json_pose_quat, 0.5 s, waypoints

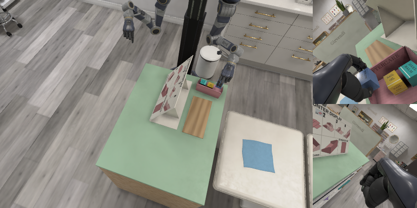R 364 -356 217, 39 16 -91, 84 35 42, 0, tips 21 44 81, 18 48 125, 6 43 74, -10 41 66, -23 39 60. L 429 316 98, 33 -5 -94, -93 12 -34, 39, tips 14 -19 124, 24 -73 125, 7 -73 125, -10 -43 56, -22 -41 51. Base. Camera 1375 147 1209, -49 -15 -86, -32 95 2
{"right": {"position": [0.364, -0.356, 0.217], "rotation": [0.119, 0.543, 0.812, 0.181], "gripper": 0.000, "thumb": [0.021, 0.044, 0.081], "index": [0.018, 0.048, 0.125], "middle": [0.006, 0.043, 0.074], "ring": [-0.010, 0.041, 0.066], "little": [-0.023, 0.039, 0.060]}, "left": {"position": [0.429, 0.316, 0.098], "rotation": [0.112, -0.649, 0.742, -0.130], "gripper": 0.039, "thumb": [0.014, -0.019, 0.124], "index": [0.024, -0.073, 0.125], "middle": [0.007, -0.073, 0.125], "ring": [-0.010, -0.043, 0.056], "little": [-0.022, -0.041, 0.051]}, "base": [0.000, 0.000, 0.000]}

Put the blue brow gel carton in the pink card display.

{"right": {"thumb": [0.022, 0.044, 0.081], "index": [0.017, 0.048, 0.124], "little": [-0.022, 0.038, 0.060]}, "left": {"position": [0.427, 0.316, 0.037], "rotation": [0.112, -0.649, 0.741, -0.130], "gripper": 0.024, "thumb": [0.015, -0.037, 0.120], "index": [0.023, -0.065, 0.123], "middle": [0.006, -0.064, 0.122]}}
